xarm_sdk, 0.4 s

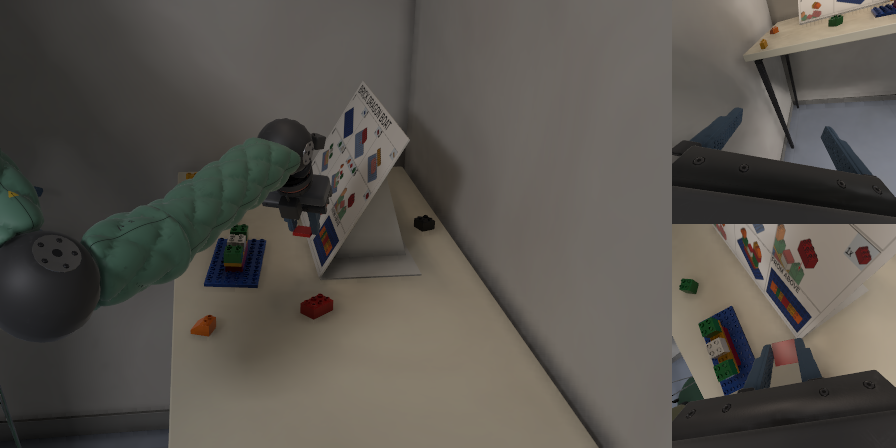R 722 -291 895, 34 40 -85, 76 -65 0, 31. L 328 241 771, 93 0 -37, -17 -88 -44, 110. Base. Camera 189 -1499 1471, 41 82 -40, 90 -43 3
right.set_servo_cartesian([722.1, -290.9, 894.5, 179.8, -31.8, 49.6])
right.set_gripper_position(238)
left.set_servo_cartesian([327.7, 241.4, 771.2, -130.4, -55.1, -55.2])
left.set_gripper_position(850)
base.move(0.0, 0.0, 0.0)

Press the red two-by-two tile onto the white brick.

right.set_servo_cartesian([661.4, -206.8, 889.6, 179.8, -31.6, 60.1])
right.set_gripper_position(162)
left.set_servo_cartesian([327.6, 241.3, 771.2, -130.4, -55.1, -55.2])
